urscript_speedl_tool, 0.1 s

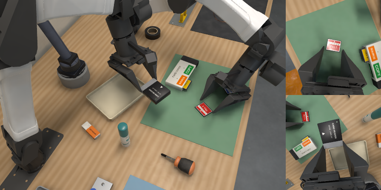R -5 517 434, 24 94 -25, -77 3 -64, 54. L 180 598 416, -45 84 -28, -52 0 85, 54. Camera 1417, -3 80 60, 100 3 0

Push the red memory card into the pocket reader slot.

speedl(in_tool([0.000, 0.000, 0.000, 0.00, 0.00, 0.00]), a=5) # right
rq_move(106) # right
speedl(in_tool([0.000, 0.000, 0.000, 0.02, 0.02, -0.02]), a=5) # left
rq_move(72) # left
